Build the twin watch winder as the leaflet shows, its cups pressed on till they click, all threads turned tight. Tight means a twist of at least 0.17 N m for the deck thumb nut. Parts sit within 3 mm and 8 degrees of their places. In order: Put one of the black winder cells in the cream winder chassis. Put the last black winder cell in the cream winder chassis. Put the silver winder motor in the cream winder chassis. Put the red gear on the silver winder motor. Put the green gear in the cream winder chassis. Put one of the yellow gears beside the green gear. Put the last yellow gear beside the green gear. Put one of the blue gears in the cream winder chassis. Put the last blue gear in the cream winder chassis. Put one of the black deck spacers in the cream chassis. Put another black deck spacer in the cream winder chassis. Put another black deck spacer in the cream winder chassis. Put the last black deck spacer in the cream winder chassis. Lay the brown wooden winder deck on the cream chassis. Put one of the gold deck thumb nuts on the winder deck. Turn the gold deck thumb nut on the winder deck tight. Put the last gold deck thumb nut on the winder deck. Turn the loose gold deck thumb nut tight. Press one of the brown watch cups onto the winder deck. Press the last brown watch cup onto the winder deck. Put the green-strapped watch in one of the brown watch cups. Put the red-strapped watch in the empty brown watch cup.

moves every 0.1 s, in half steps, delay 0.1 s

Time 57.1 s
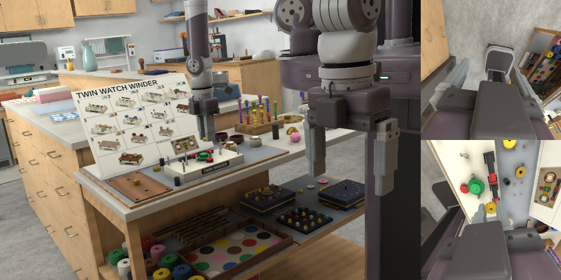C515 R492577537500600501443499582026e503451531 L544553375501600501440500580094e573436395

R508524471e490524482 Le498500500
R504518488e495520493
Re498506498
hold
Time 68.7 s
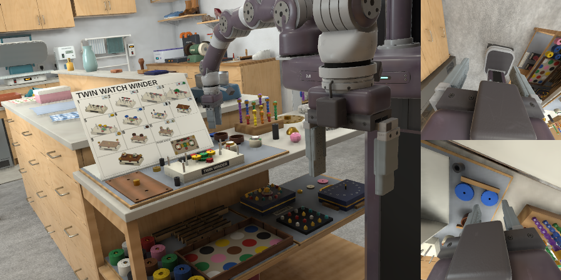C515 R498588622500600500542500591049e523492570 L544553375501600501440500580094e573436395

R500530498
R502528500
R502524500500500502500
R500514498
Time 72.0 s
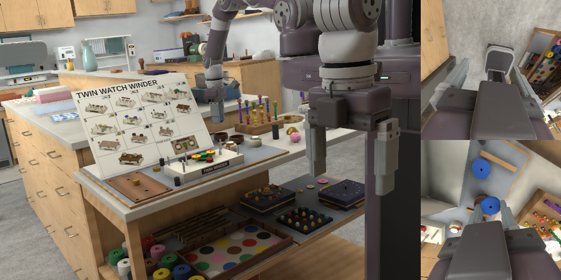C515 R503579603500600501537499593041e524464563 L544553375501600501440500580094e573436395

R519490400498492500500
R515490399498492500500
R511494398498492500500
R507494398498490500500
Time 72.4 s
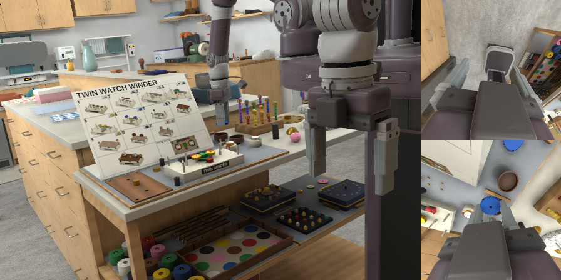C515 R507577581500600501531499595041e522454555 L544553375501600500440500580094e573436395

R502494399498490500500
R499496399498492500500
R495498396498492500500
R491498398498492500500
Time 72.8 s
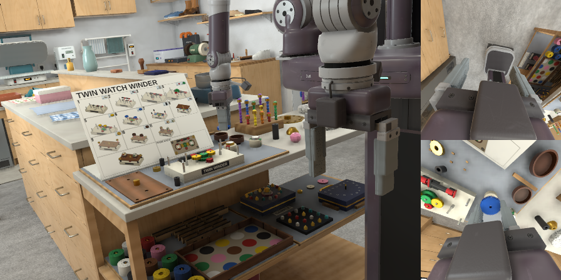C515 R507576562500600501525499597041e518451548 L544553375501600500440500580094e573436395

R486500405498492500500
R484500417498492500500e474500442 Le498500500
R485502435500494500500e488504446 Le496500499
R488502456500496500500e496506459 Le496500499
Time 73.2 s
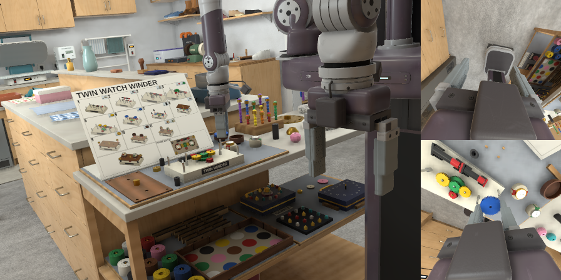C515 R503576540500600500519500598041e510449533 L544553375501600500440500580094e573436395

R493500477
hold
hold
hold
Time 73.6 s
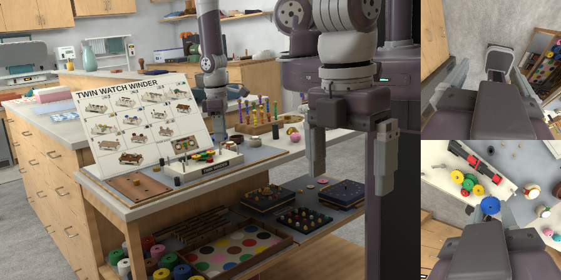C515 R502577535500600500517500598041e510450530 L544553375501600501440500580094e573436394

hold
hold
hold
R504500501
hold
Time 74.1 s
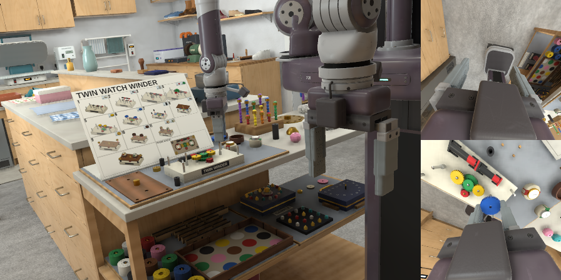C515 R502577535500600500517500598041e510450531 L544553375501600501440500580094e573436394

hold
hold
R500500500
R500504500
R502510500e507512497 Le498500500
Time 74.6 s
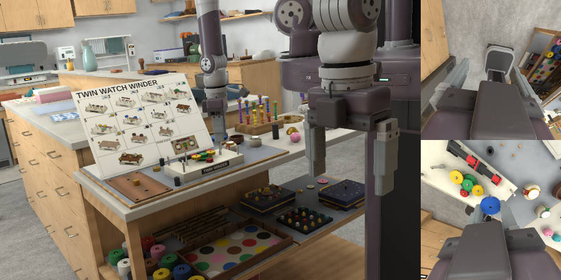C515 R502577536500600500517500598041e509450531 L544553375501600501440500580094e573436394

R502514498
R502518498
R502524500
R502528500
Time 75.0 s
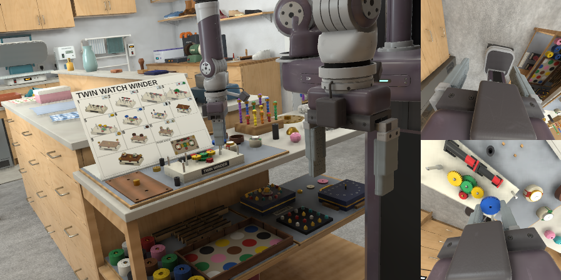C515 R502581535500600500517500598041e508455531 L544553375501600501440500580094e573435394

R502526500
R502516500
R502508498
Re520506489
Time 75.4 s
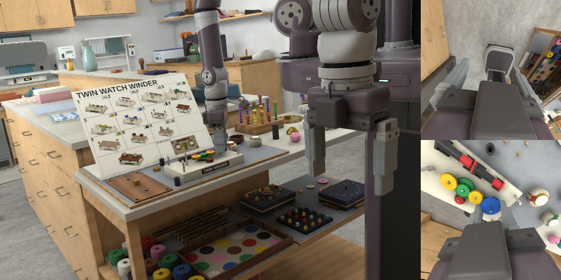C515 R502586536500600500518500598041e508459532 L544553375501600501440500580094e573435394

hold
hold
Re511502495
hold
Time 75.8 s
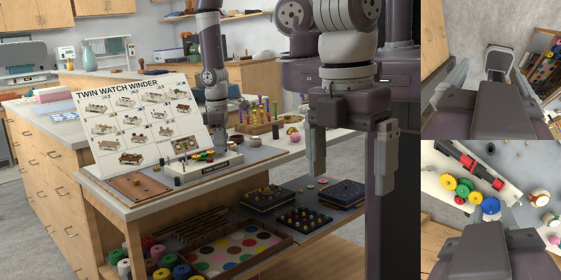C515 R502586535500600500517500598041e509459531 L544553375501600501440500580094e573436394

hold
R502500500500500500510e515504492 Le498500500
hold
hold
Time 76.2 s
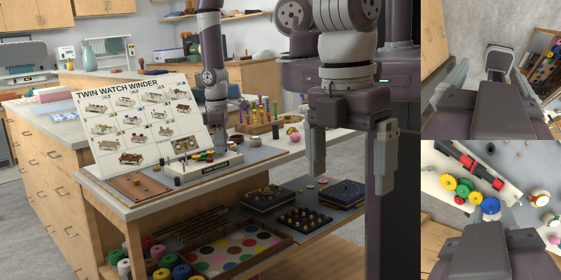C515 R502587535500600500517500598041e511460530 L544553375501600501440500580094e573435394

hold
hold
hold
R502496500
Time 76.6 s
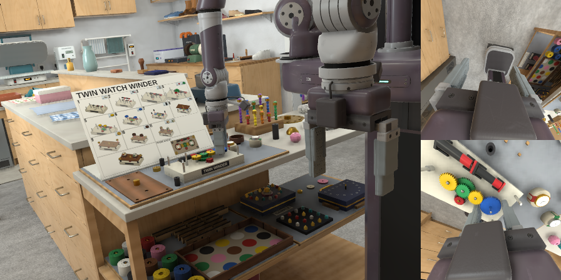C515 R502587535500600500518500598051e511460530 L544553375501600501440500580094e573435394

R502486500
R502472500
R503456505e526464488
R504448515e531460492
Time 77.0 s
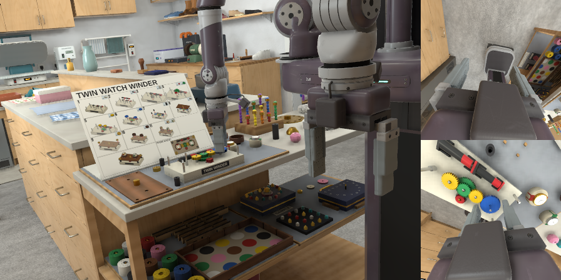C515 R502583536500600500517500598051e514455528 L544553375501600501440500580094e573436394

R507464550500504500500e527476520
R508486584500508500500e523500548
R507500602500508500500e524514556 Le500502500
R507504606500508500500
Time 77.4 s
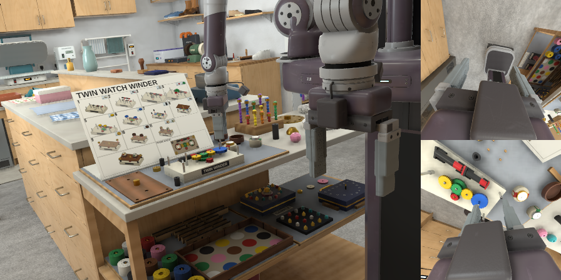C515 R503577549499600500521500598051e520453536 L544553375501600501440500580094e573435394

R507504604500508500500
R510506600502508500500
R509506602502510498500
R507508602502510498500
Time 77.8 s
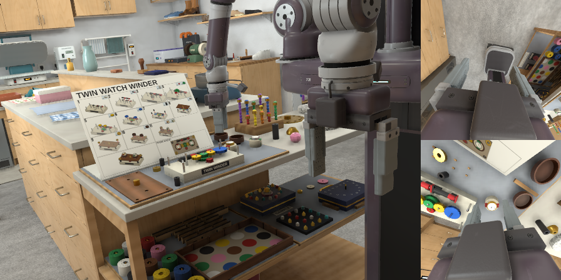C515 R504578571499600499527501596051e523459548 L544553375501600501440500580094e573435394

R503510602500508500500
R501512601498508502500
R495514602498508502500
R486514595498508502500
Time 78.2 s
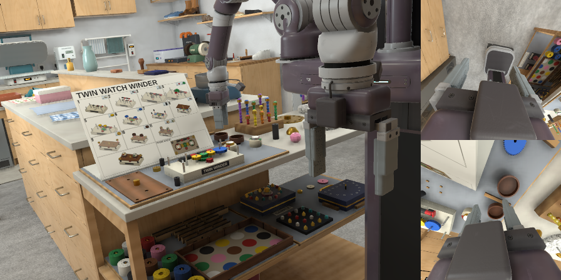C515 R504580591499600497533503594051e525466557 L544553375501600501440500580094e573435394

R476514581498508502500
R469514562500506502500
R459514545500506502500
R454512528502506502500
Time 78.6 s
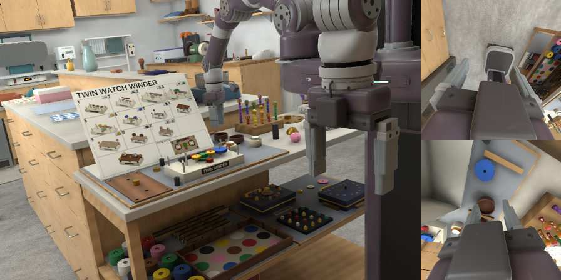C515 R500584609498600495538506592051e525480565 L544553375501600501440500580094e573435394

R454510513
R459508504502504500500
R466506499e480518501
R474502496500502502500
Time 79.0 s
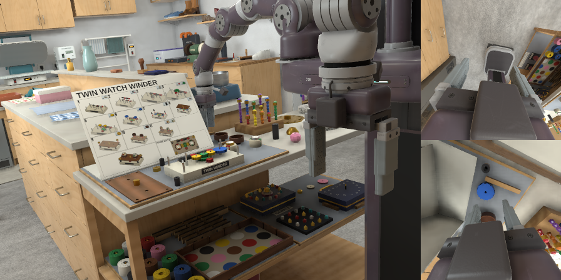C515 R489586613498600495541505591051e519490566 L544553375501600501440500580094e572435394

R486500496
hold
hold
hold
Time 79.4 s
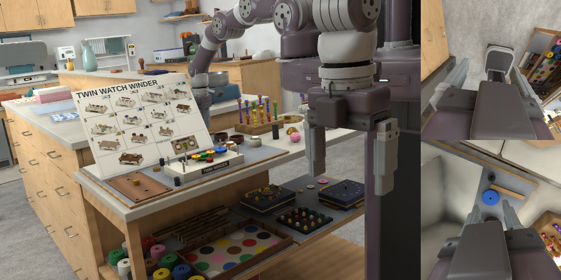C515 R486587612497600495542506591051e518491566 L544553375501600501440500580094e572435394

R500506498
R500514498502500498500
R500524498
R502532498
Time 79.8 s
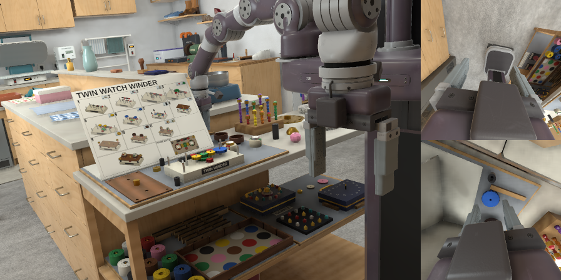C515 R486590612498600496542505591051e517494566 L544553375501600501440500580094e572435394

R503530496
R503522496
R500514498
R502506498
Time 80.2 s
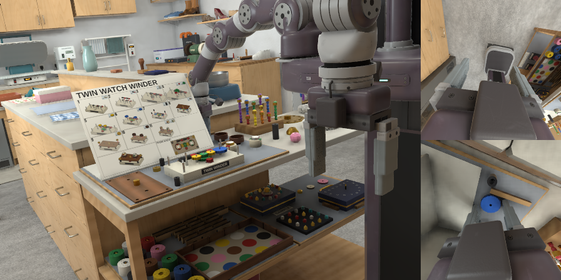C515 R486596612498600496542505591051e517500565 L544553375501600501440500580094e572435394

R502502498
hold
hold
R502496500500500500460
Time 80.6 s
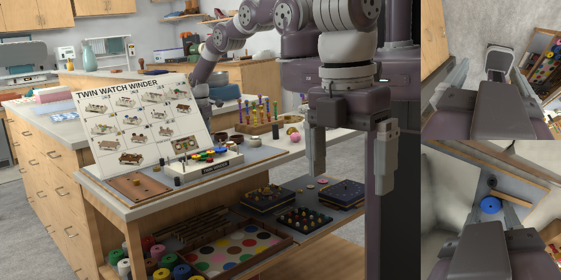C515 R486596612498600496542505591051e517500565 L544553375501600501440500580094e572435394

R502496498500500500460
R502498498500500500460
R500498498500500500490
R500498498500500502490
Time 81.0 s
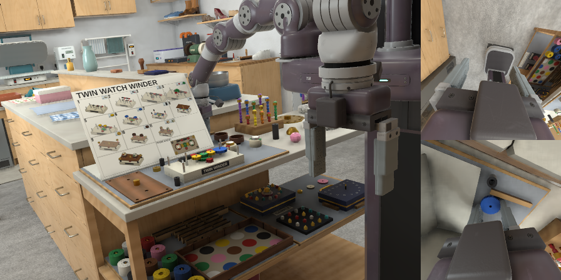C515 R486596612498600495542505591041e517500565 L544553375501600501440500580094e572435394

R502498500500500502490
hold
R502498498
hold
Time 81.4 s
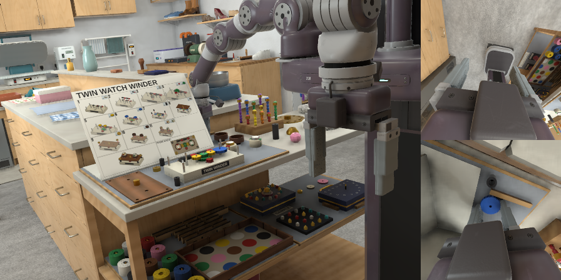C515 R486596612497600495542505591041e518500566 L544553375501600501440500580094e572435394

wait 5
R500498498
hold
hold
hold
R502486498
R502472498
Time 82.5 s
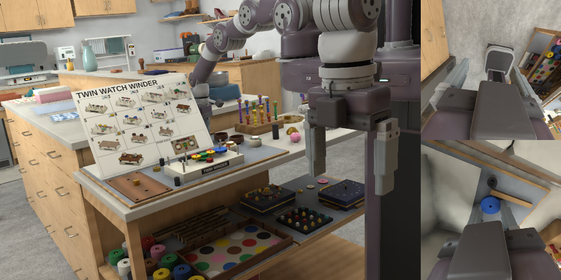C515 R486596612498600495542505591041e518500565 L544553375501600501440500580094e572435394

R502452498
R507438497500506500500
R533440493500530500500
R561454483498556498500
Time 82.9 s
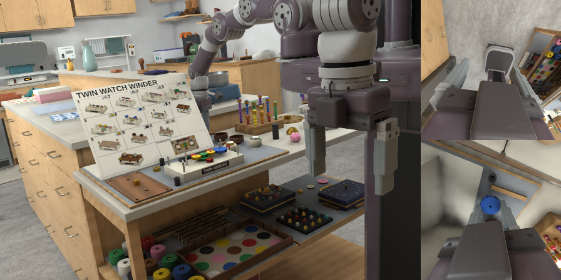C515 R487586612497600496546505588041e519485565 L544553375501600501440500580094e572435394

R569468455498566498500
R565478427500564498500e521410479 Le502500502
R553484411503558496500
R540486403501552494500
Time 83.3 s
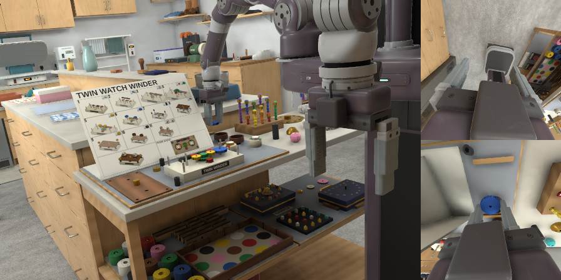C515 R499580603496600498578504562041e524470563 L544553375501600501440500580094e572435394

R525490397501544494500
R513492395501538496500
R503492393498534498500
R495492392498532500500
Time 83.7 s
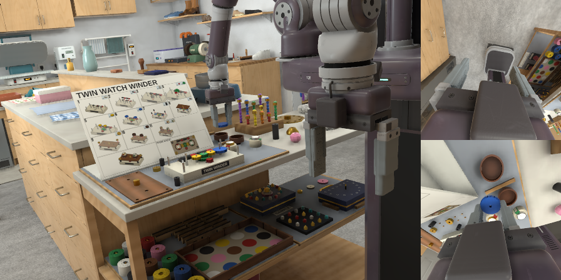C515 R505577578500600501596500528041e522456551 L544553375501600500440500580094e572435394

R485494395498528500500
R474496397498524500500
R464496398498522500500
R458496403498522502500
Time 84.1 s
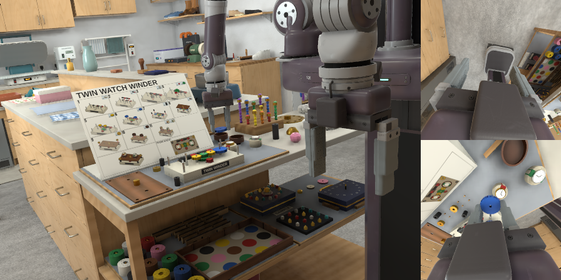C515 R501576555500600501600499508041e515452538 L544553375501600500440500580094e572435394

R451496404498520502500
R446496409498516502500
R440498410498516500500
R438500414498516502500
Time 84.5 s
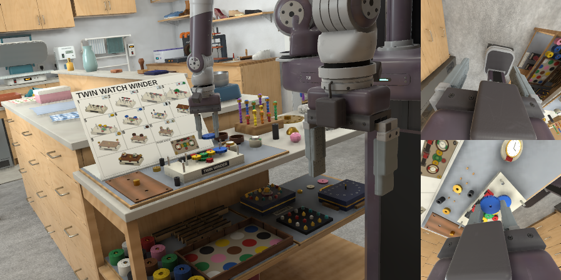C515 R490576535501600501600500494041e506451524 L544553375501600500440500580094e572435394

R439500422498512502500
R445502433498510502500
R461504448500508502500
R475504462500506502500
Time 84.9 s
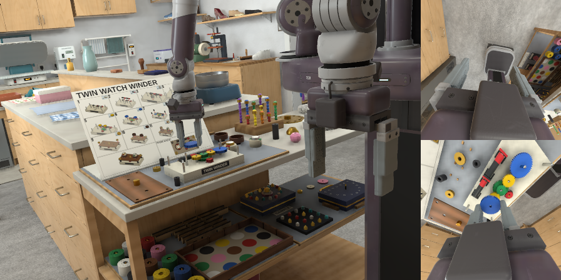C515 R477576520500600501599500484041e499453513 L544553375501600501440500580094e572435394

R487502480
hold
hold
hold
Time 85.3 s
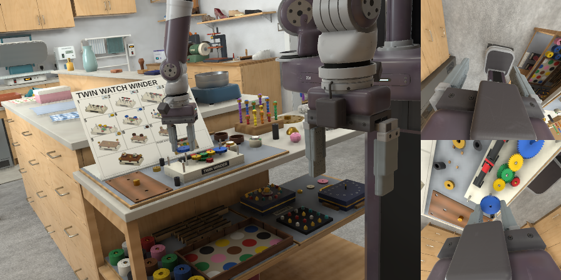C515 R474577516500600500598500482041e498454511 L544553375501600501440500580094e573435394

hold
hold
R502498502
hold
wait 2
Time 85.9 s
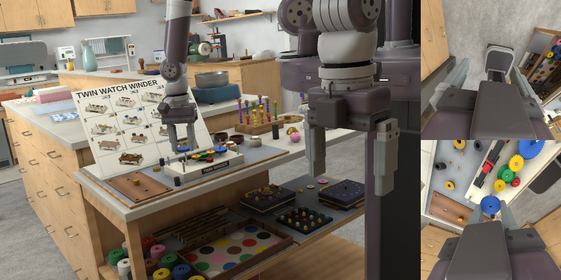C515 R474577516500600500598500483041e498454511 L544553375501600501440500580094e572435394

R504500501
R506502503
R504508503
R504512501
R502518500
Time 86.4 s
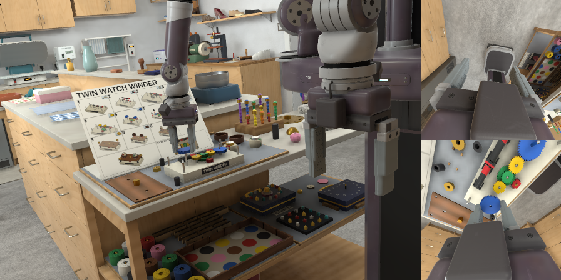C515 R475579517500600500598500483041e498455512 L544553375501600501440500580094e572435394

R502524500
R502528500
R502524500
R502516500
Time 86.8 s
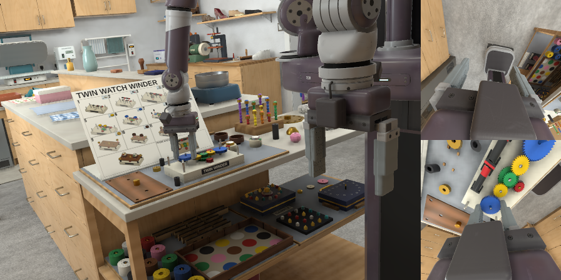C515 R475584517500600500598500483041e496459512 L544553375501600501440500580094e572435394

R502508500
hold
hold
hold
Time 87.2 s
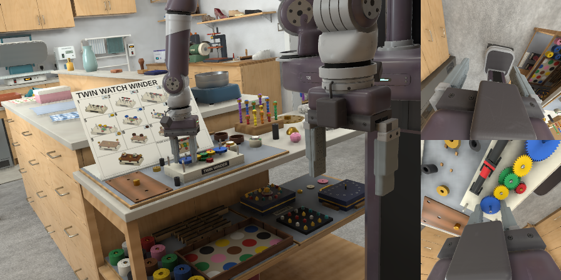C515 R475586517500600500598500483041e495462512 L544553375501600501440500580094e572435394

R502500500500500500510
R502500500500500500509
hold
hold
R502494498
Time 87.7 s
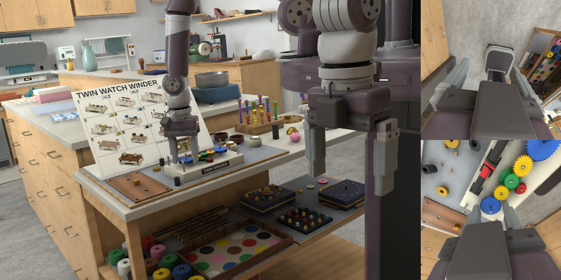C515 R475587517500600500598500483050e495462512 L544553375501600501440500580094e572435394

R502486498
R502472498
R502454498500502500500
R503442494500506500476
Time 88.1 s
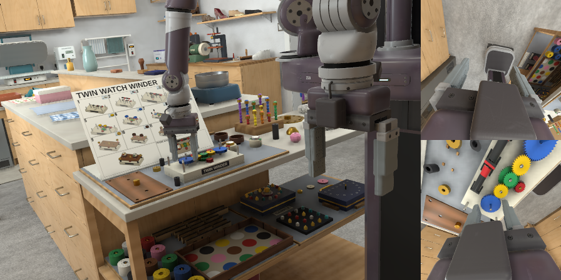C515 R475582517500600500598500482050e497457512 L544553375501600501440500580094e572435394

R496452475498518500500
R489470454498528500500
R484494441500532498500
R485514439500532500500
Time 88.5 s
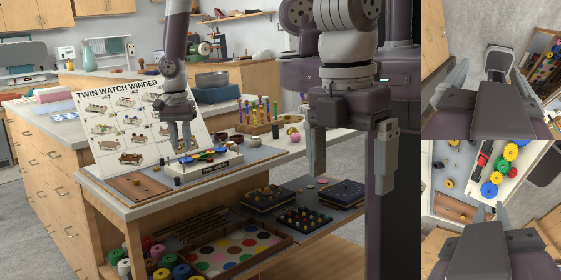C515 R473574511500600500595500470026e499451508 L544553375501600501440500580094e572435394

R486532445498532500500
R488540458498530500500
R494542473500526502500
R498538486500520502500
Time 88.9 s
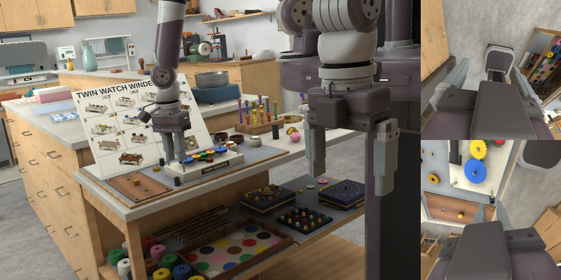C515 R470580500501600500586499448026e495457500 L544553375501600501440500580094e572435394

R501522496500512502500
hold
hold
hold
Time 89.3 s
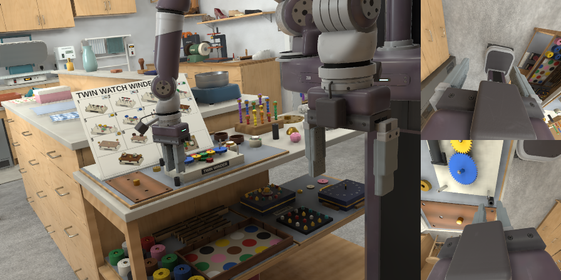C515 R469586498500600500580500440026e493462498 L544553375501600501440500580094e573435394

R502506498
R502514498
R502520500
R502524500
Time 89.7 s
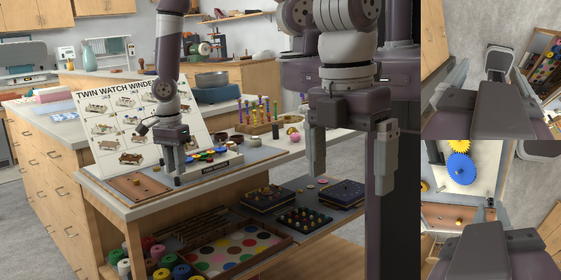C515 R469588498500600500580500440026e492465498 L544553375501600501440500580094e573435394

R502524500
R502520500
R502514500
R504508499
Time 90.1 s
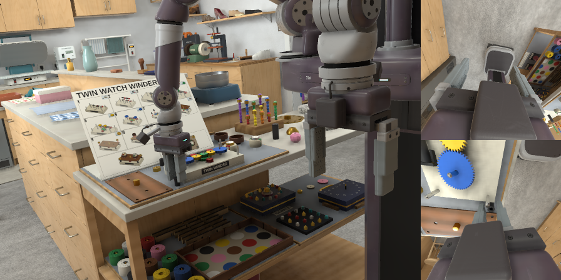C515 R469593498500600500580500440026e490469498 L544553375501600501440500580094e573435394

hold
R502498500
R502498500498500500474
hold
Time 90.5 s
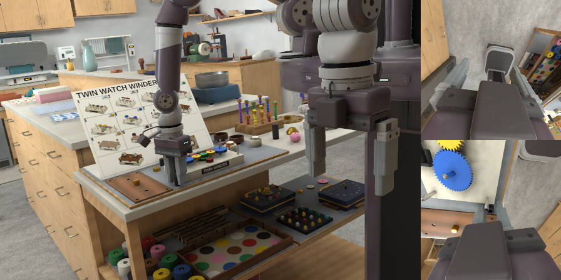C515 R469594498500600500580500440026e490470498 L544553375501600501440500580094e573435394

hold
hold
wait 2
R502486500
R502472500500498500500
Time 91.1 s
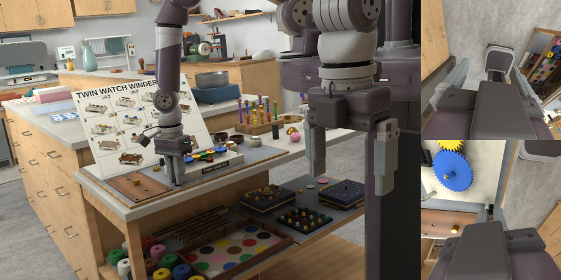C515 R469594498500600499580499440015e490469498 L544553375501600501440500580094e573435394

R502456500500494500500
R502442500502488500500
R507442505502472500500
R511450510500456500500
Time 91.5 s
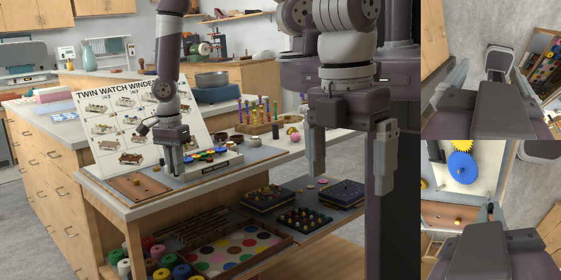C515 R469585498500600500583500444015e493462498 L544553375501600501440500580094e572435394

R516456518500448498500
R521466525500448498500
R521482525500456500500
R519494521500466500500
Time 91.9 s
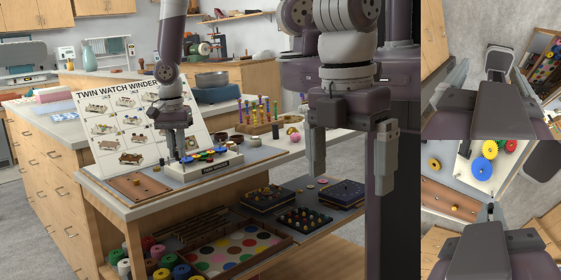C515 R472576501500600500597500477015e497453501 L544553375501600501440500580094e572435394

R512498512500480500500
hold
hold
R502502500
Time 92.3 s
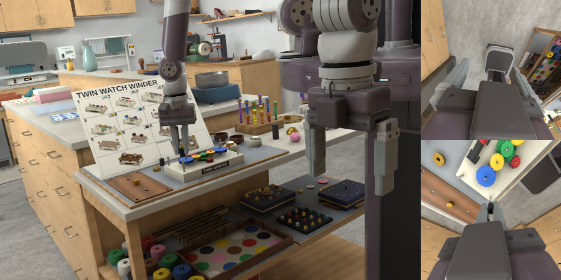C515 R474575504500600500600500494015e498452503 L544553375501600501440500580094e572435394

R500504502
R500508502
R502514500
R502520500
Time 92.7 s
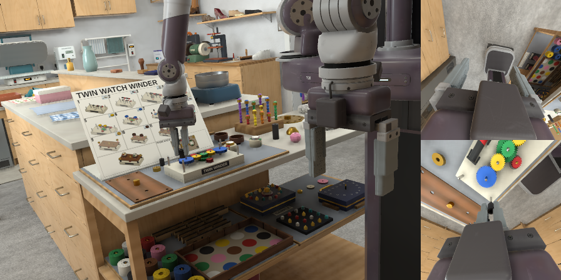C515 R474577504500600500600500493015e498453503 L544553375501600501440500580094e572435394

R502524500
R502524500
R502524500
R502522500
